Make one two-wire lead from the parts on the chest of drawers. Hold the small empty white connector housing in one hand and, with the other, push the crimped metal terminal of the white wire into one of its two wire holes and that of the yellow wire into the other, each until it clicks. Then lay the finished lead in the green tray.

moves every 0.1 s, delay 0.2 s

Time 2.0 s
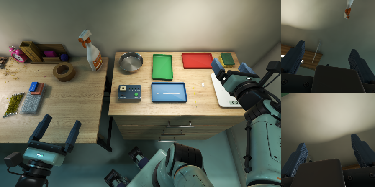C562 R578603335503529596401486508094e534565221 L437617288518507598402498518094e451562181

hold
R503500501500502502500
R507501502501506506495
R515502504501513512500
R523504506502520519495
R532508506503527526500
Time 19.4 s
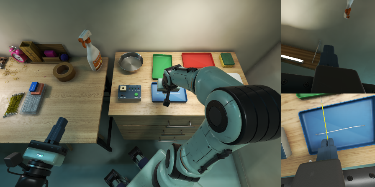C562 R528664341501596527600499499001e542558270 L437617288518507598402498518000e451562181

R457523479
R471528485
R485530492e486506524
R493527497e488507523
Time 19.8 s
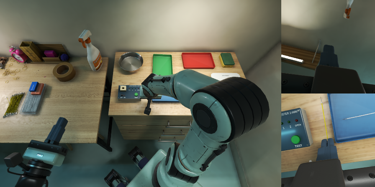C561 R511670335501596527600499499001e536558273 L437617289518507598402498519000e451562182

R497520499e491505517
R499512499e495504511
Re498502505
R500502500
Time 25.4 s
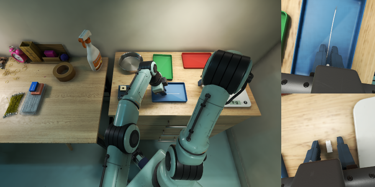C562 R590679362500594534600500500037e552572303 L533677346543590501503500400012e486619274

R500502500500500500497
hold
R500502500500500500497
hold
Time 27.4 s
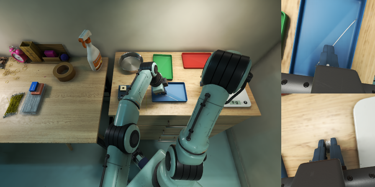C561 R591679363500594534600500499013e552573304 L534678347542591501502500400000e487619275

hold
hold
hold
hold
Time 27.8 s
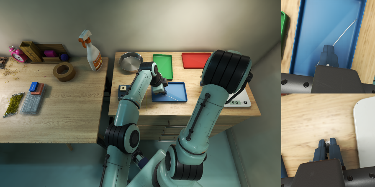C561 R591679363500594534600500499011e552573304 L534678347542591501502500400000e487619275

L501499500
L502496499
L506494493
L511494487
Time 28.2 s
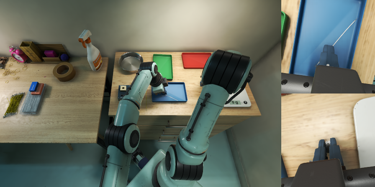C561 R591679363500594534600500499011e552573304 L534677347542591501502500400000e487619275

L516496479
L518498475e497466488
L514500473e496468488
L508500475e495472488
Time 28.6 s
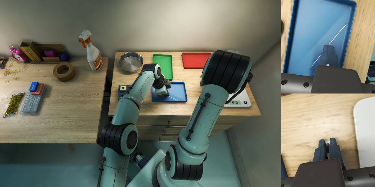C561 R591679363500594534600500499011e552573304 L537676342542591501502500400000e485612273

L503500478
L501500480
L500500483
L500500487
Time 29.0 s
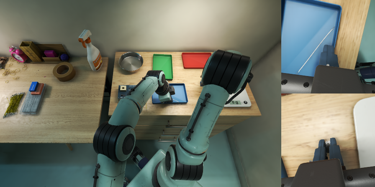C561 R591679363500594534600500499011e552573304 L540676333542591501502500400000e484602269

L499496494
L498493502500501501510
L496490508502506505509
L494490511504512510517
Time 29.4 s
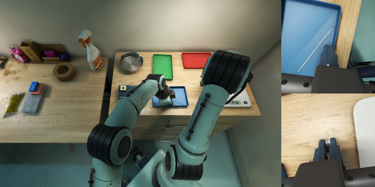C561 R591679363500594534600500499011e552573304 L540675329542591501502500400000e482597266

L492493512506519516500
L490496511507525520509
L488499511506528523500
L488499510504529522504
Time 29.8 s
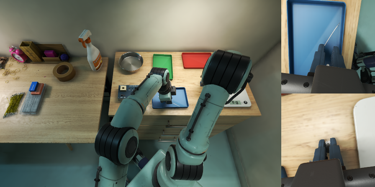C561 R591679363500594534600500499011e552573304 L538672333531595500487505401026e486599267

L490499508503524519500
L493499506501518514500
L496499503501510508500
hold
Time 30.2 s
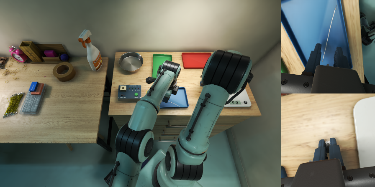C561 R591679363500594534600500499011e552573304 L534671336507600499455502410030e497608269

hold
hold
hold
hold
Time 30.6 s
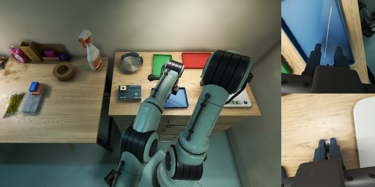C561 R591679363500594534600500499011e552573304 L533671336502600500450500413030e500611269

hold
L501501501
hold
hold
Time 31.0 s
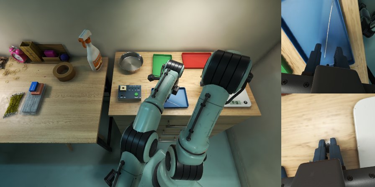C561 R591679363500594534600500499011e552573304 L533671336502600500450500413030e500611269

hold
L500506502500498501497
L500512502500497501496
L500519503500496501500
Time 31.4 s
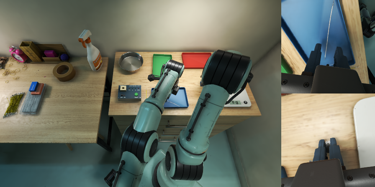C561 R591679363500594534600500499011e552573304 L533671337502600500450501413030e500611269

L501520503500496501497
L501518502
L501511501500498500497
L500505500
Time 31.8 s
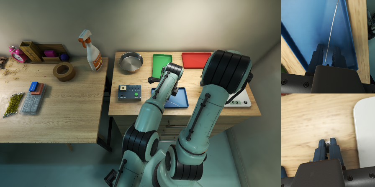C561 R591679363500594534600500499011e552573304 L534677337500600500454500411023e501614270

L500502500500500500497
hold
L500502500499500500497
hold
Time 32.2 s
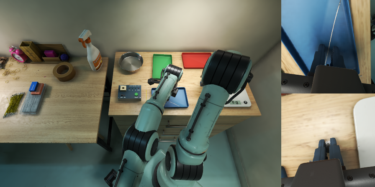C561 R591679363500594534600500499011e552573304 L534679337500600500455500411017e501615270

hold
L500502500500500500500
hold
hold
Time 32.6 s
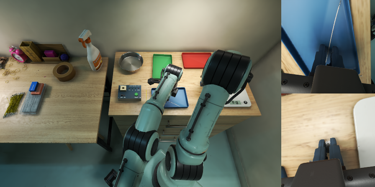C561 R591679363500594534600500499011e552573304 L534679338501600499455500411014e501616270

hold
L500501500500500500497
L500501500500500500496
hold
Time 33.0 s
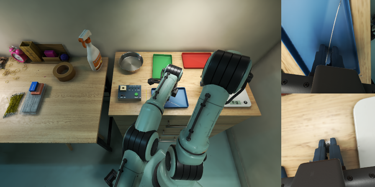C561 R591679363500594534600500499011e552573304 L534679338501600500455500411014e501615270

hold
hold
L500501500499500500497
hold
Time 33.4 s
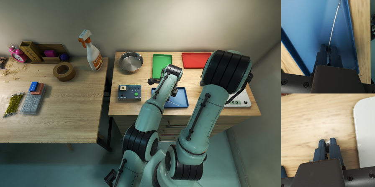C561 R591679363500594534600500499011e552573304 L533679337501600500455500411010e501615270

L500501500500500500497
hold
hold
hold
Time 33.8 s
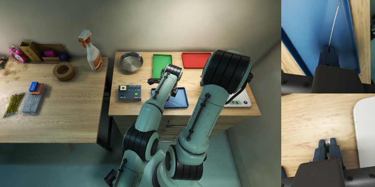C561 R591679363500594534600500499011e552573304 L533679337501600499455500411000e501616270

R500496501 L501497500
R498489500500501502500 L501491501
R492479500500505506500 L500481501502498499500
R483472498501511512500 L499473501506494497500
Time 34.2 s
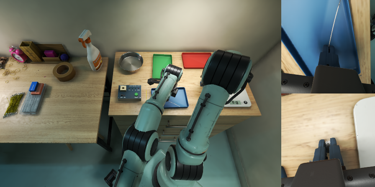C561 R591678363500594534600500499011e552573304 L533679337501600499455500411000e501615270

R473471498501517519500 L497469502511487494500
R465473498500522525500 L496469503516481491500
R459476498499525530500 L495469504521475487500
R454476497497528534500 L493467505526471482500
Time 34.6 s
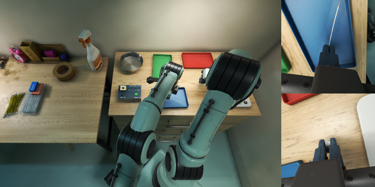C562 R584669362490593536598515486011e552569297 L532670337504600508464509407000e498606267

R451475497494530537500 L492465505528468476500
R450474496491530539500 L491463505529467472500
R449474496488529540500 L491462504528468467500
R449473496486528541500 L491461504527470464500
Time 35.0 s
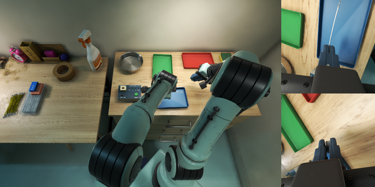C562 R568661361467586539574549455011e552566291 L530659339517590541502541409000e488584255

R449472496483526541500 L490458504526473460500
R448472496480524541500 L490455506525476458500e499482473
R449472496477521541500 L488452508524480456500e487489486
R449472495475519541500 L487450510523483454500
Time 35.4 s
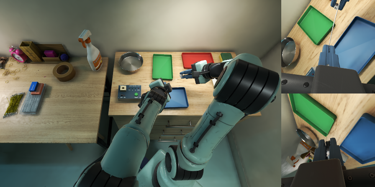C561 R552652360442571541526563427011e552564288 L528645341530561574552555434000e487571240

R451472495474517539500 L486448511523488453500
R454473495473514537500 L488448511522492453500
R461477496476511531500 L491454514520496459500
R470482497481507524500 L496463519516498467500
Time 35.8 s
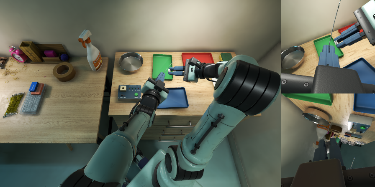C562 R534642358422549538482540410011e552564287 L523628344535520592587530461000e481568236

R481489498488504516500 L502476524511500477500
L506488526507500487500
L507499522
R500500500 L506504515
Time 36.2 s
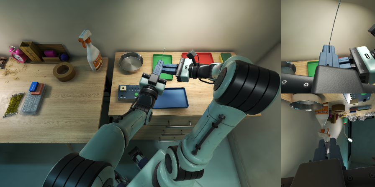C562 R524636357413534536467513407011e552564287 L521616350534490593594502466000e476572243

L504504508
hold
hold
hold
